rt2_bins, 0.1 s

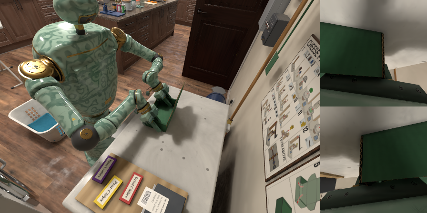R 527 -38 26, 68 -1 -73, -7 99 -8, 28. L 503 177 25, 67 11 -73, -7 99 9, 28. Base. Camera 696 -494 656, -26 67 -70, 90 42 7

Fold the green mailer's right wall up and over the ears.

0 127 128 132 128 131 129 174 127 128 131 127 130 129 174 128 128 128
